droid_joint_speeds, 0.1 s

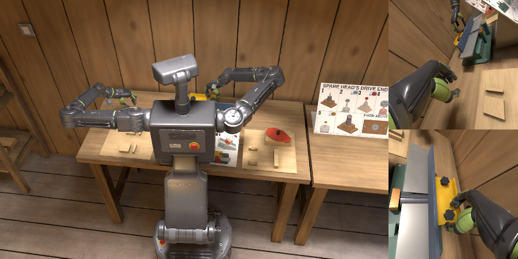R joints 108 42 -123 105 93 -33 9, 490 -121 150, -3 -5 -100, 62 78 -6, 47, tips 14 16 124, 23 78 126, 6 78 125, -10 40 66, -21 39 60. L joints 74 91 -87 104 137 -48 -72, 402 352 167, 13 -23 -97, -48 84 -26, 24, tips 15 -27 124, 21 -66 126, 5 -66 125, -13 -67 121, -27 -68 110. Torso joints 467. Base. Camera -1079 -141 1501, 69 6 -72, 5 -100 -3

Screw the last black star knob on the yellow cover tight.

[-0.84, 0.07, 1.14, -0.51, 0.73, -0.91, -2.06, 0.50, 0.000, 0.000, 0.000, 0.000, 0.000, 0.000, 0.000, 0.000, 0.000, 0.000, 0.000, 0.000, 0.000, 0.000, 0.000, -0.01, 0.00, -0.01, -0.01, 0.01, 0.00, -0.02, 0.75, 0.000, 0.000, 0.000, 0.000, 0.000, 0.000, 0.000, 0.000, 0.000, 0.000, 0.000, 0.000, 0.000, 0.000, 0.000, 0.002, 0.000, 0.000, 0.00]
